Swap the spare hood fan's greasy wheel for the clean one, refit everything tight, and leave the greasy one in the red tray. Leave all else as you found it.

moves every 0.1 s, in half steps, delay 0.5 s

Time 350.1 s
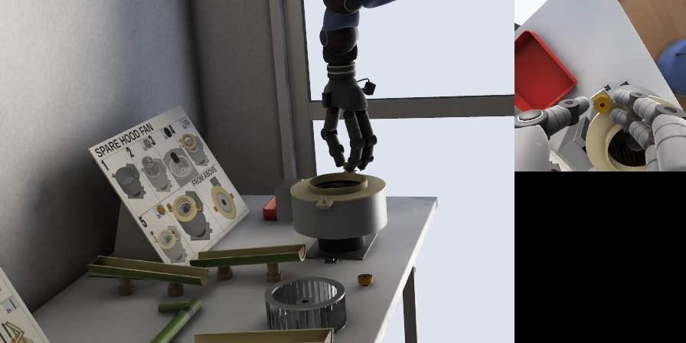C515 R541611692500600501535501406032t500473676i515527678m485526678e648505702

R503498495502594501500e500518507
R503498495500594500500
R501496496500596500500e498514506
R501496496500596500500
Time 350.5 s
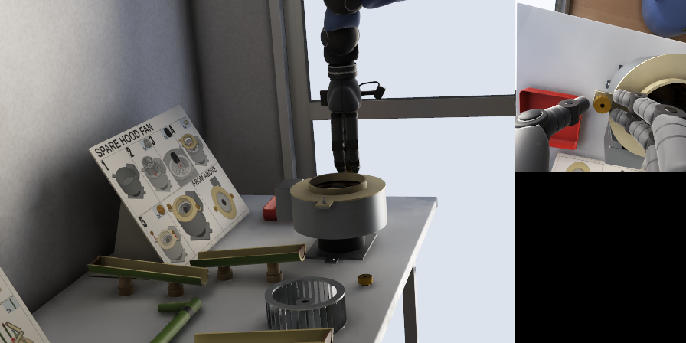C515 R542612693500600500464500407032t500473676i515527678m485526678e648508704

R502496494502596501500
R503498495502592501500e499512504
R501498496500588500500i500499500m500499500e498498499
R499496494500590500500t500509500i500491500m500491500e498498499
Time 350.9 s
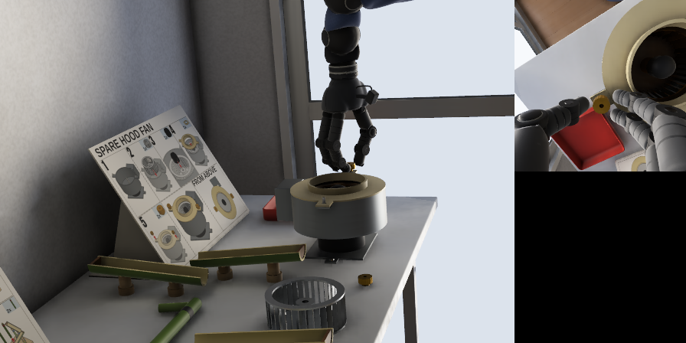C515 R542612692500600500412500453032t500473676i515527678m485526678e649511705

R499496494502594501500t500502500i500498500m500498500
R501496496502584501500t500500501
R501498498500548500500t500504500i500495500m500496500e500506503
R501498498500516500500t500504500i500496500m500496500
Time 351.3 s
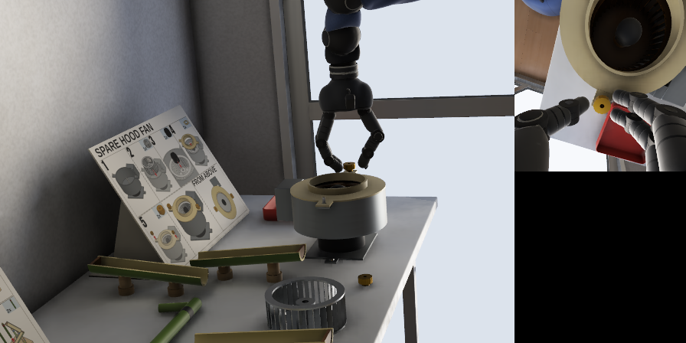C515 R542612692500600500402500520031t500473676i515527678m485526678e648513706

R501496496t500505500
Rt500502500m500499500
R500496497500488500500t500507497i500495498m500495498
R501496498500452500500t500509496i500493497m500493497
